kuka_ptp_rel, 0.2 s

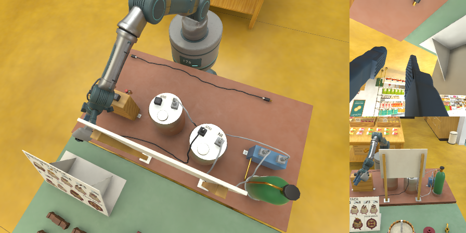R joints 21 48 69 -47 41 89, 738 -396 204, 27 -61 -74, 96 24 15, 38. Torso joints 120. Base. Camera 889 150 980, -31 -16 -94, -23 97 -9

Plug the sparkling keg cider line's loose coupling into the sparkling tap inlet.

PTP_REL {A1 -2.36, A2 5.36, A3 -3.15, A4 -4.92, A5 3.29, A6 11.21}
